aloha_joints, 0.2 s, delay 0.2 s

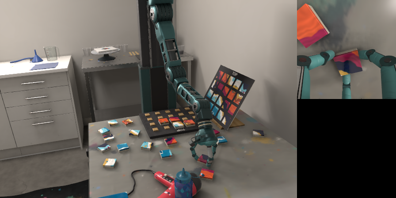R joints -10 22 57 -13 -41 -160, 556 71 19, 0 0 -100, -100 5 0, 58, tips 0 -37 152, 32 18 152, -33 19 152. Torso joints 741. Base. Camera 1448 -313 705, -92 14 -37, 18 98 -6
[-0.182, 0.385, 1.001, -0.228, -0.711, -2.787, 0.39, 0.000, -0.037, 0.152, 0.032, 0.018, 0.152, -0.033, 0.019, 0.152, 0.741, 0.000, 0.000, 0.000]

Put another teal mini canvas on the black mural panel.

[-0.182, 0.387, 0.992, -0.230, -0.703, -2.784, 0.29, 0.000, -0.031, 0.151, 0.024, 0.014, 0.150, -0.025, 0.014, 0.150, 0.760, 0.000, 0.000, 0.000]
